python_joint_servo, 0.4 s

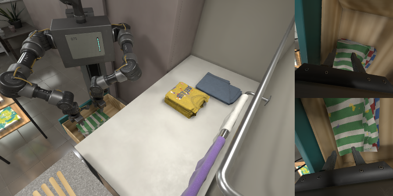R joints 87 18 -121 101 -59 6 -129, 418 -152 737, -25 3 -97, 84 50 -21, 47. L joints 83 -2 -117 105 -57 -5 135, 337 -15 736, -17 -11 -98, 84 50 -21, 46. Torso joints 688. Base. Camera 1164 48 1649, -65 25 -72, 32 95 4
right.servo_j([1.521, 0.319, -2.114, 1.757, -1.038, 0.111, -2.245])
right.gripper.move(0.047)
left.servo_j([1.450, -0.034, -2.038, 1.834, -0.999, -0.092, 2.356])
left.gripper.move(0.046)
torso.move(0.688)
base.move(0.000, 0.000, 0.000)

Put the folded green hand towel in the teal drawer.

right.servo_j([1.636, 0.405, -2.043, 1.943, -1.042, 0.055, -2.167])
right.gripper.move(0.049)
left.servo_j([1.609, -0.082, -1.980, 1.970, -1.104, -0.078, 2.548])
left.gripper.move(0.050)
torso.move(0.686)
